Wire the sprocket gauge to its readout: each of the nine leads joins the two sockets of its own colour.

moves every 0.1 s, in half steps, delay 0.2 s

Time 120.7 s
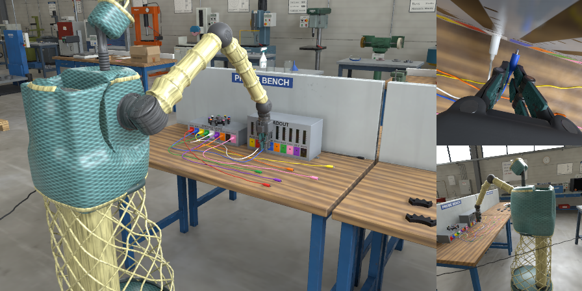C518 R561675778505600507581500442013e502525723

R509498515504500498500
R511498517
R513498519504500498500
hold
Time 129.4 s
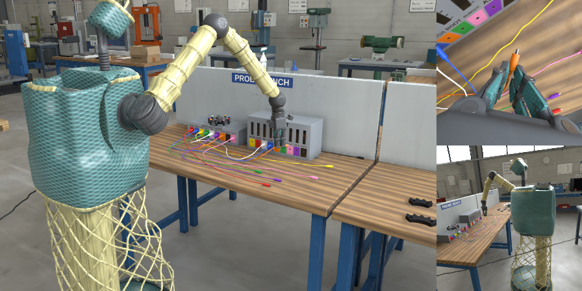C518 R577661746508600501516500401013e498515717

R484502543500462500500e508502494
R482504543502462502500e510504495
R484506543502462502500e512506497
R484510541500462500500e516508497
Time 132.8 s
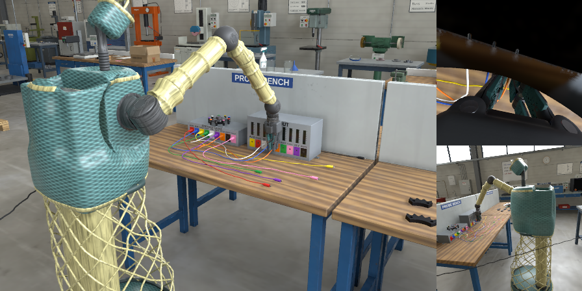C518 R572675776504600507582500442013e509529720

R502498504
hold
R502498504
R502498504
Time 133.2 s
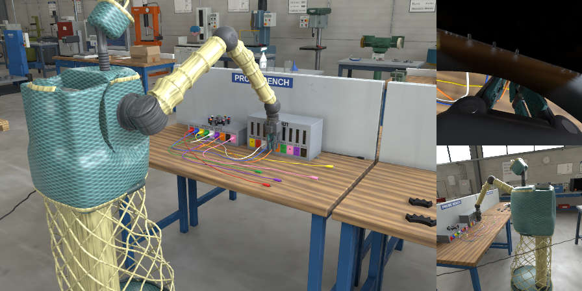C518 R572675776505600506582500442013e508529720

hold
hold
R500498502500500500500
R498498498
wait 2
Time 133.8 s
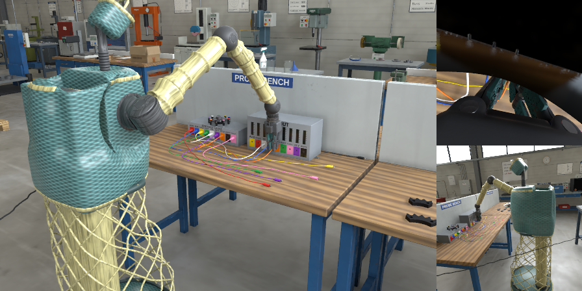C518 R572675776505600506582500442013e508529720

R496498498500500500511
hold
R498498500
hold
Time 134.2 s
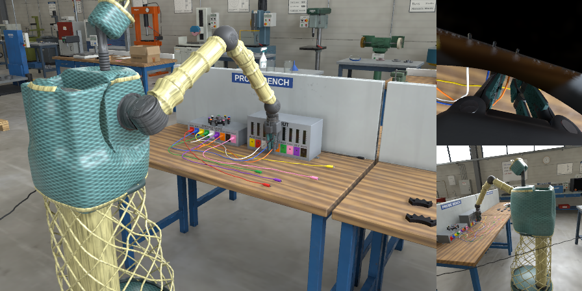C518 R572675776505600506582500442024e508528720

R498488496
R491468487500504500500
R485454477500514500500
R480456467500526500500
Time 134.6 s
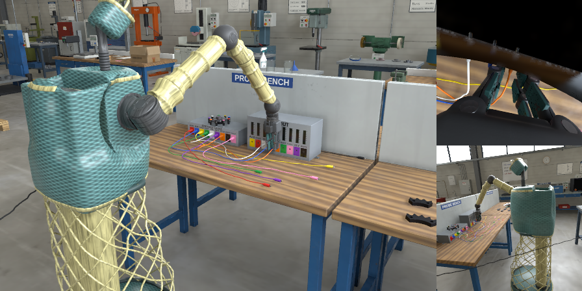C518 R572673775505600506581500442024e508527719

R478466463500534500500
R478474461500538500500
R478478461500538500500
R474482459500538500500
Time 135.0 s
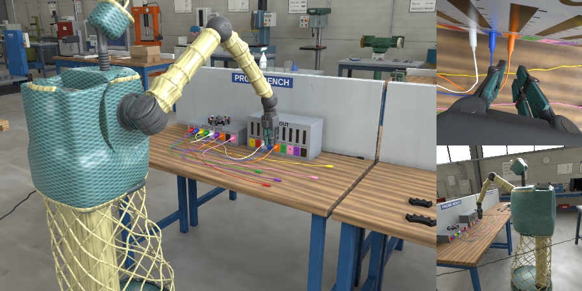C518 R568665768506600506568500427024e502518717

R474486457498538500532
R474490457498538500500
R476494455500538500500
R474496455500538500500
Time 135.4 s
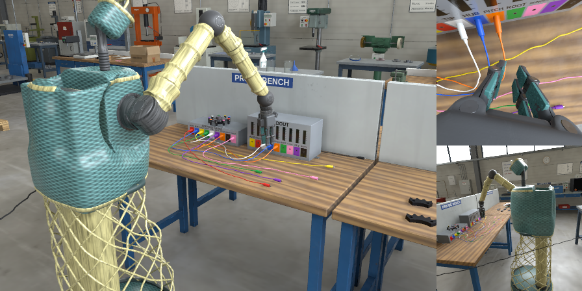C518 R563662760508600504548500412024e494512717

R474496455500538500500
R474498455498538500500
R472500454498538502500
R474500455500536500500
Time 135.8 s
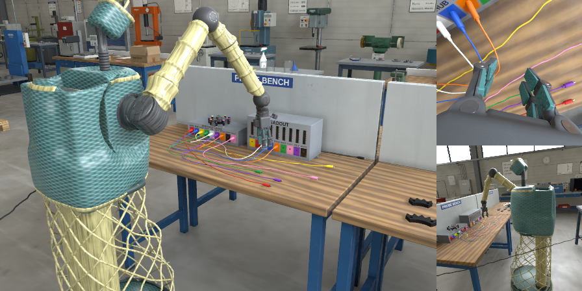C518 R558660749509600502517501402056e487508718

R474500453500536500500e472492509
R474502455500538500500
R474506457498538500500
R474508457498538500500
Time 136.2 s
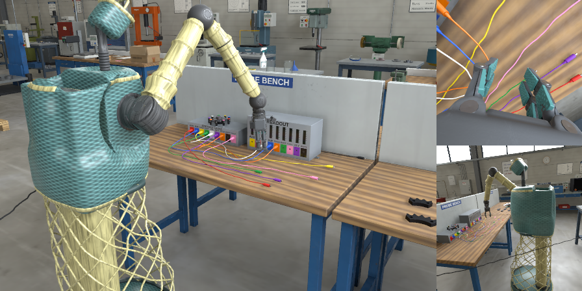C518 R552661739509600500490501401056e481506719

R474512457500538500500
R476516457500538500500
R478524459500536500500
R480536465498534500500
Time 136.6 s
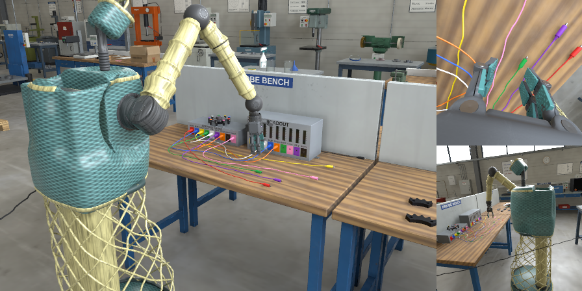C518 R547663731509600497465501406056e477505721

R485544473498526502500
R493542488
R498530496500504500500
R500514500
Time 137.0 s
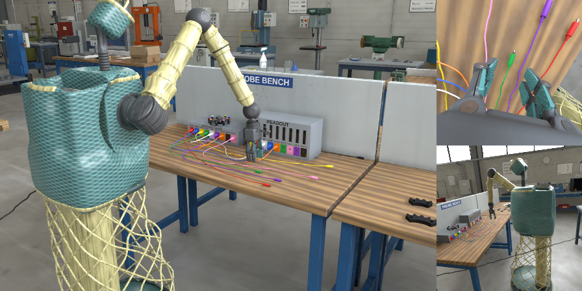C518 R543671723507600495443500418056e479509724

hold
hold
hold
hold
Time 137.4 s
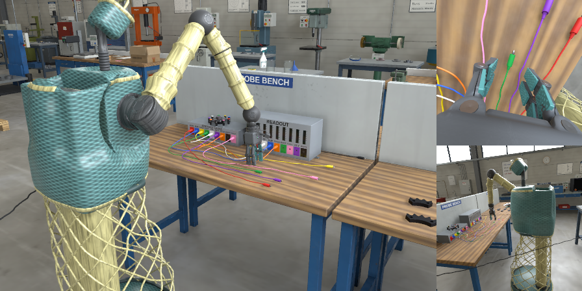C518 R543674723507600495442500419056e482511724

hold
hold
R496520504500500500468
R494542506
R496552506
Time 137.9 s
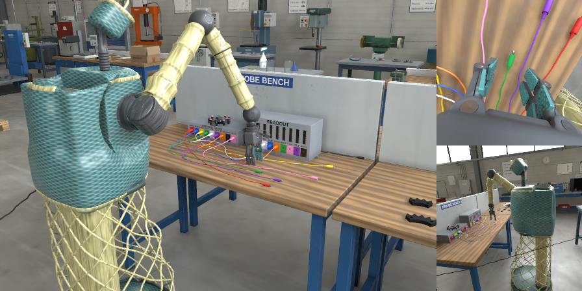C518 R543674723507600495442500419056e482511724

R500546504
R498534500
R498520500
hold
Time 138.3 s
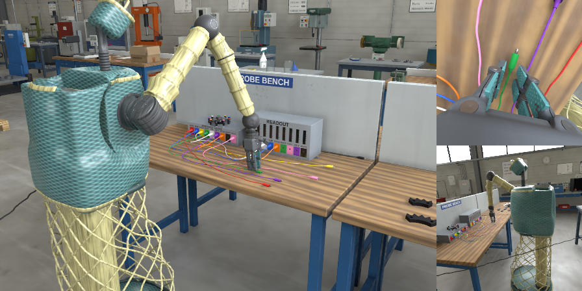C518 R543682724507600495442500419024e488517726

R498504500
hold
R500504500500500500476
hold
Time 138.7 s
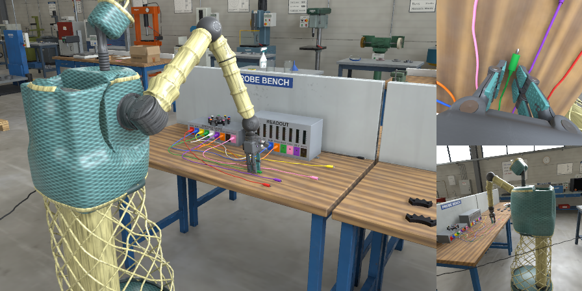C518 R543686724507600495442500419024e491518726

hold
hold
hold
hold
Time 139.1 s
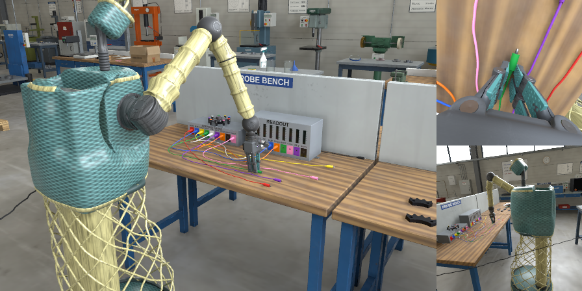C518 R543686724507600495442500419013e491518725

R500480500500498500500
R502456504500494500500
R509442513500480500500
R515444519500468502500
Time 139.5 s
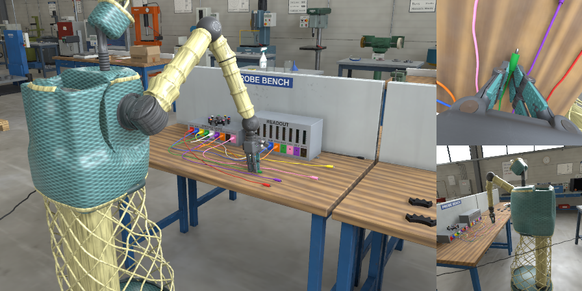C518 R543685724507600495442500418013e490518725

R519450523500464502500
R521454523500462500500
R521456525500462500500
R521460527500462500500
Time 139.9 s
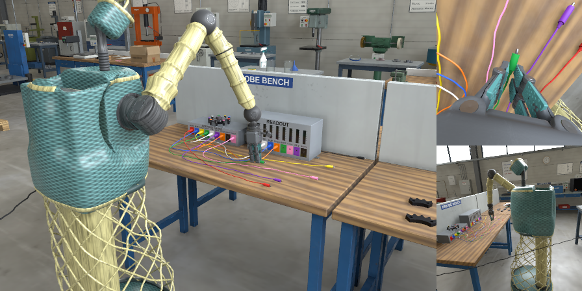C518 R545674727508600496457500410013e484510722

R523468529500462500500
R528474534500462500500e509492484
R530480534500462500500e515498487
R530484536502462500500e521500487
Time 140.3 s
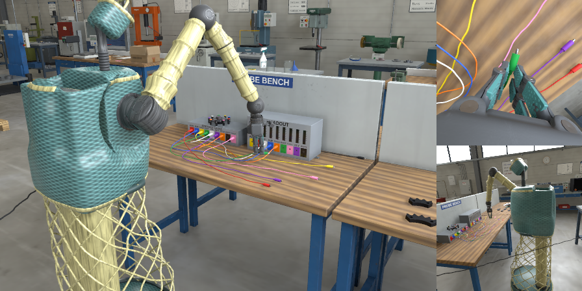C518 R550664733508600499487500401013e484505717

R530490538502462500500e525504487
R532494540500462500500e529508487
R534498542500462500500e533512488
R536498544500462500500
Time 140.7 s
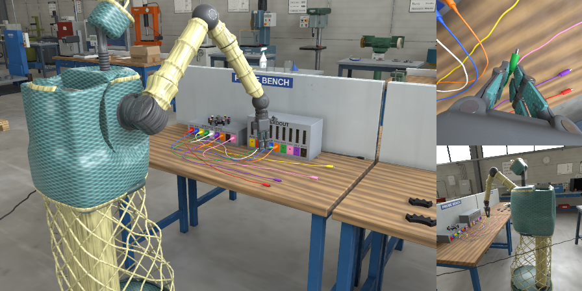C518 R557661741508600502516500401013e488506715

R534500544502462500500
R534504542502462500500
R534508540500462498500
R534510540500462498500
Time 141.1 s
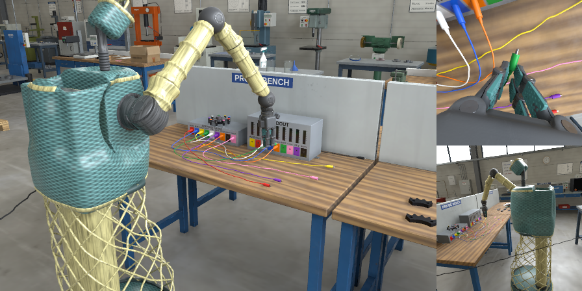C518 R564661750507600503543500410013e495509713

R530514540502462500500
R530522538502462500500
R528536534500464500500
R523548527500470500500
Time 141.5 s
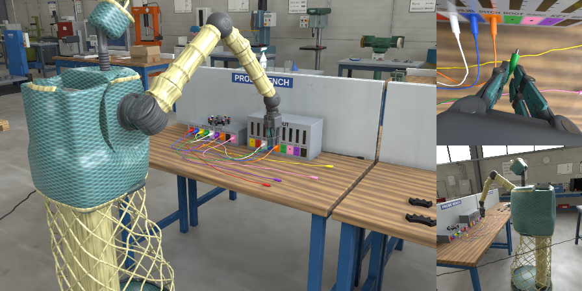C518 R571663759506600505567500426013e503514711

R513548519502482500500
R504538506
R498520500
R496504498500500498500
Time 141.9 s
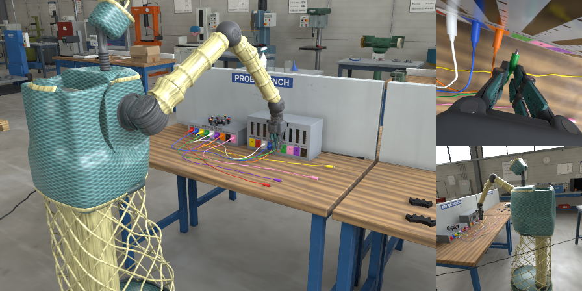C518 R576671764504600506581500441013e512524712

hold
hold
R500500500
hold
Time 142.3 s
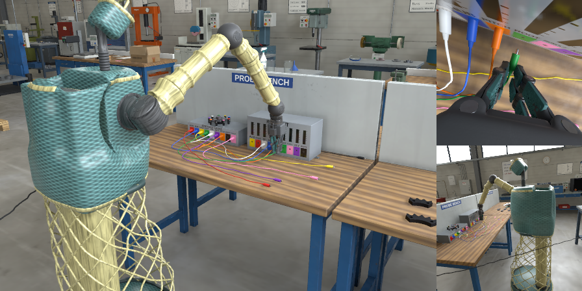C518 R576675764505600507582500442013e513525712

hold
hold
R508500508
R513500515
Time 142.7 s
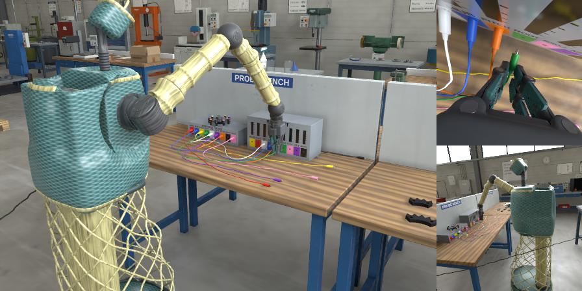C518 R576675764505600507581500442013e513525712

R513500515
R509500513
R505498510
R504498508
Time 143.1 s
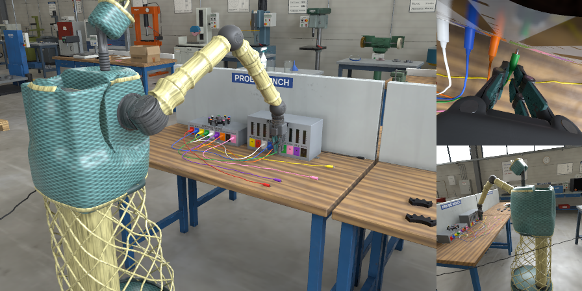C518 R578675767505600507581500442013e514527713

R504498504
hold
hold
R504498504
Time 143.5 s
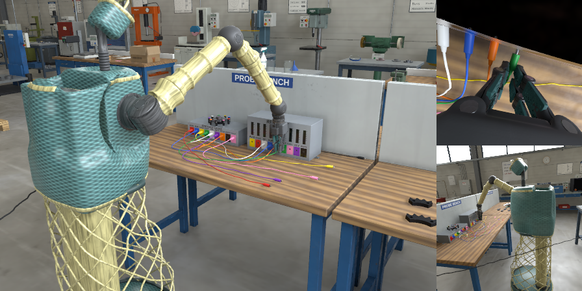C518 R579675768505600507581500442013e514528714

R505498510
R509498515502500498500
R511498517
R511498517
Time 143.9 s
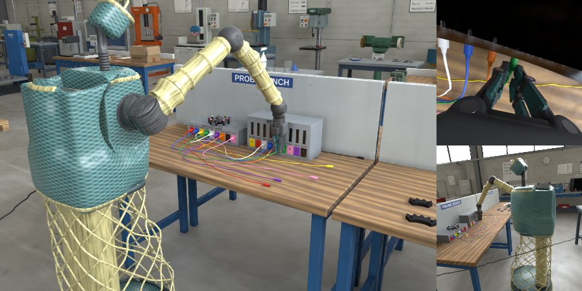C518 R580675769504600506581500442013e514529714

R509498513
R504498506
R500498500502500498500
hold
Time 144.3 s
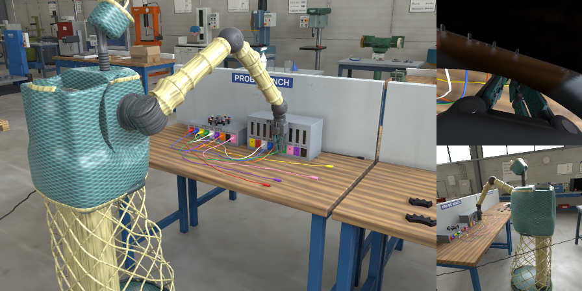C518 R580675770504600506582500442013e514530715

hold
R498498500500500500500
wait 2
R498498500500500500511
hold
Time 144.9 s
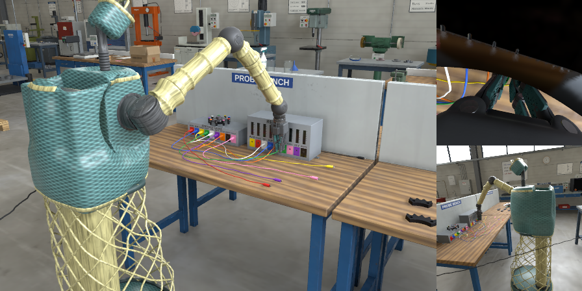C518 R580675770504600507581500442013e514529715

hold
hold
R498496498
R494478492500502500500
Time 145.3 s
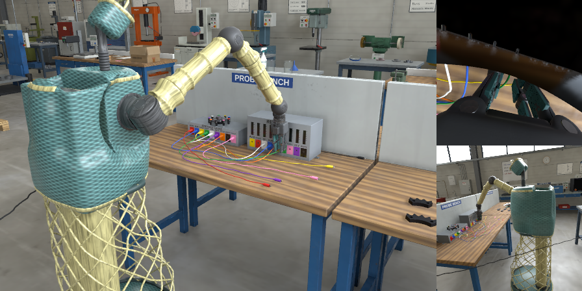C518 R580675770504600507581500442024e514529715

R489458481500506500500
R486450465500518500500
R485456451500530500500
R487466445498538500500
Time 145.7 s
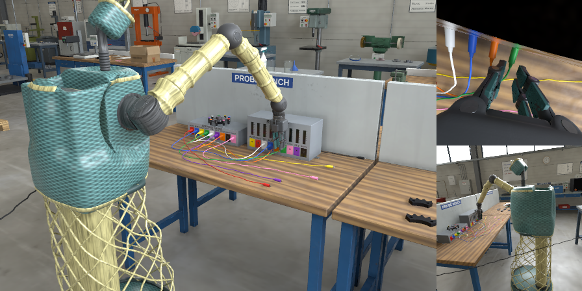C518 R579669767505600507579500439024e512525713

R487476443498538500500
R487482441500538500500
R485486439500538500532
R485492437498538500500
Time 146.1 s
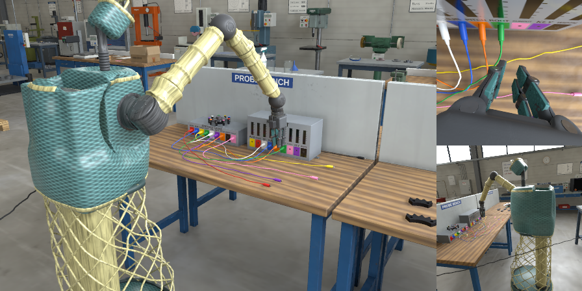C518 R577663757506600505563500422024e506516710

R485494437498538500500
R483496437500538500500e476482503
R483496435500538500500e478484503
R483498435498538500500e482486499
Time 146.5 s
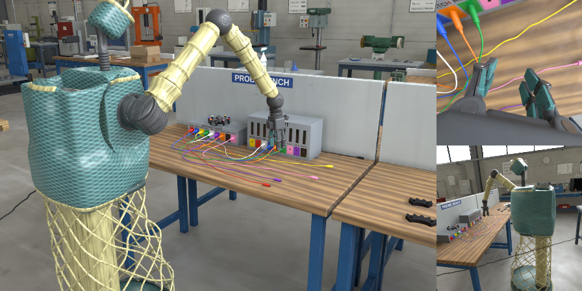C518 R573661742508600503535500406056e501510709

R485500437498538500500e486488497
R485500437500538500500e486490499
R485500437500538500500e488490499
R483500435498538500500e490492497
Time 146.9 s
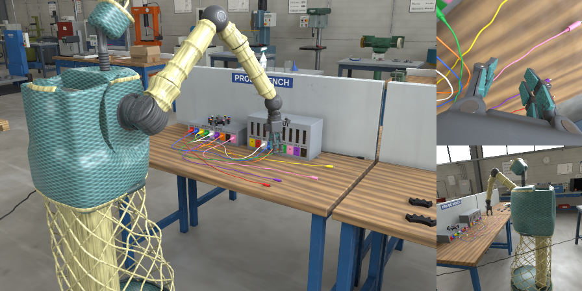C518 R571661729509600501511500401056e497507708

R483502437498538500500e492494498
R485504437498538500500e494496500
R485506439500538500500e498498500
R485510439500538500500e504502500
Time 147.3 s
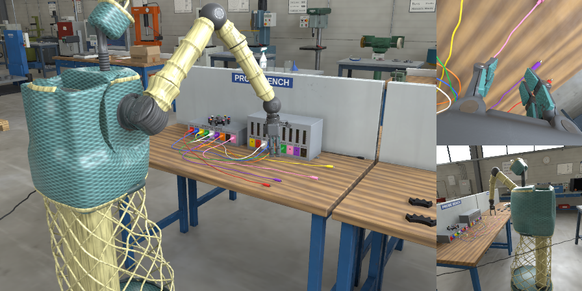C518 R567661716509600499482500402056e496505707

R485518441498538500500e510506501
R487532447498536500500e520516501
R488546455498530500500e530526502
R493548472500518500500e534528502
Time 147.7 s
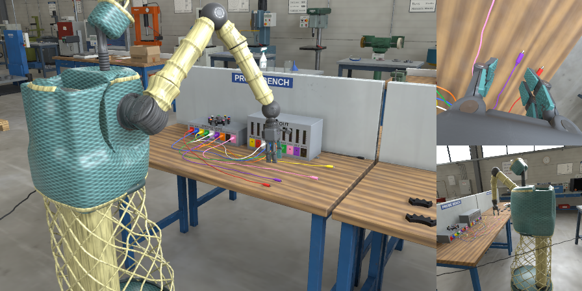C518 R564664701508600496452500412056e497504706

R499538490e528524501
R498522500e516514503
Re506506500
hold
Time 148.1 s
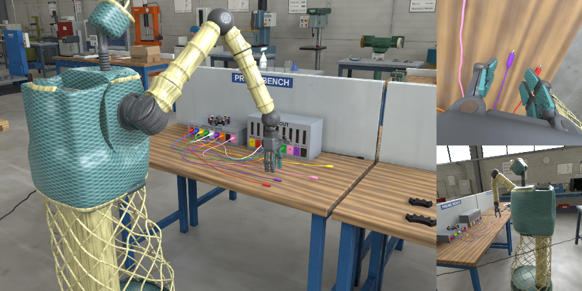C518 R563673696507600495442500418056e503510706

hold
hold
hold
hold
R498520504500502500468
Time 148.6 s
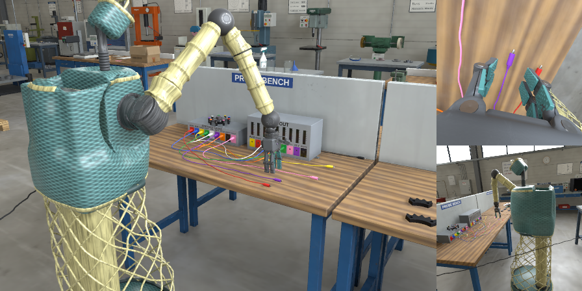C518 R563674696507600495442500418056e504510706

R500542506500504500500
R500552504498504500500
R500548502
R498534502500500500500
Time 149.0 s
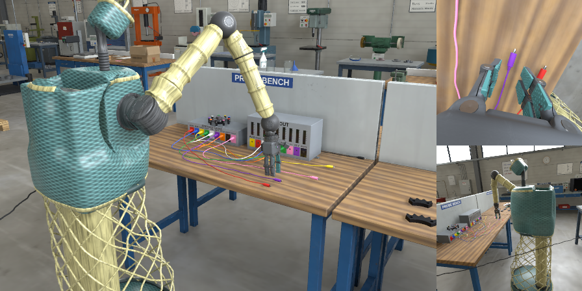C518 R563680697507600495441500419030e506513707

R498518502
R498508500
hold
hold
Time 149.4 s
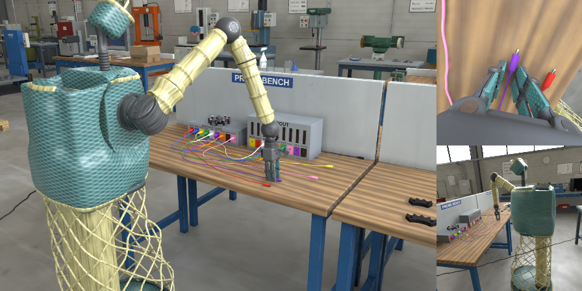C518 R563686697507600494440500420024e511519708

R498504500500500500476
hold
hold
hold
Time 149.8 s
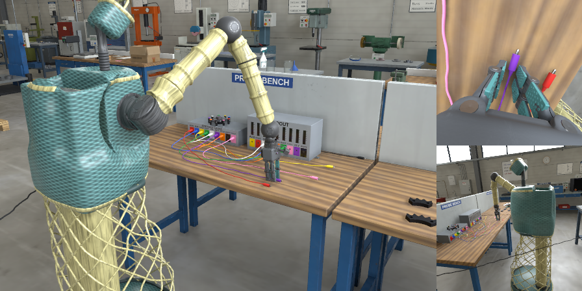C518 R563686697507600495440500420024e512518706

hold
hold
R500478500
R502454504498494500500
R507440514500480500500
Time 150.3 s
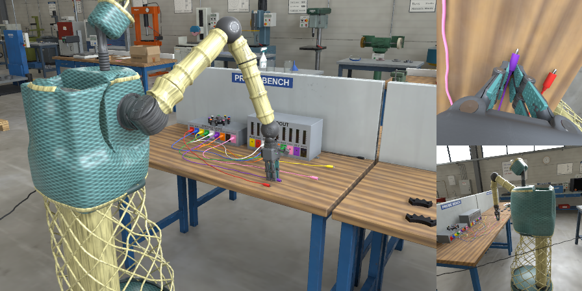C518 R563686698507600495441500420013e512518707

R513438527500468502500
R518442531500462502500
R518448533500462500500
R520456537500462500500
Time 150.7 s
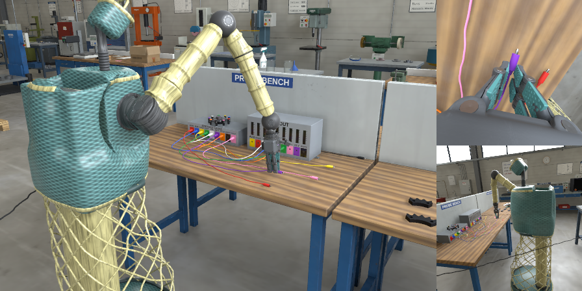C518 R565675700507600496452500413013e505511706

R522462539500462500500
R524472543500460500500
R526478547500460500500
R525484549500462500500
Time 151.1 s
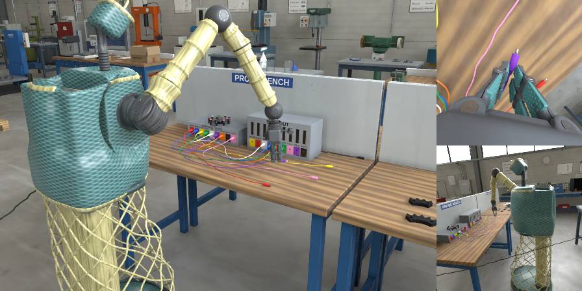C518 R569665708508600498478499402013e501506704

R527488551502462500500
R529492554502462500500
R531496554500462500500
R531498556500462500500
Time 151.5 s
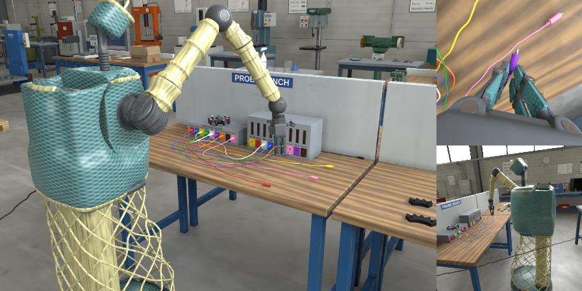C518 R575661719508600500508499400013e502506703

R529500558502462500500
R529502556502462500500
R529504554500460500500
R531506556500460500500
